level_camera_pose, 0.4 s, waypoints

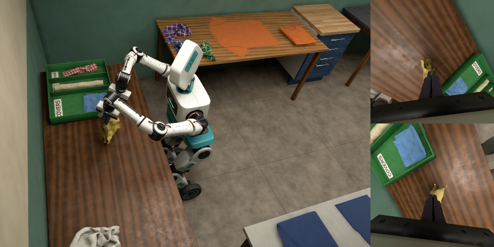R -278 1361 1288, -25 97 -3, 94 24 -26, 3. L -309 1358 1165, -21 96 18, -93 -25 25, 3. Base. Camera 1606, 9 74 66, 99 -12 0
R431840572475597497594524474003 L423840541479596518407475525003 B500500500

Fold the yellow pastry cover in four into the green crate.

R429840572472596496594526480004 L422839541476595517406473520000
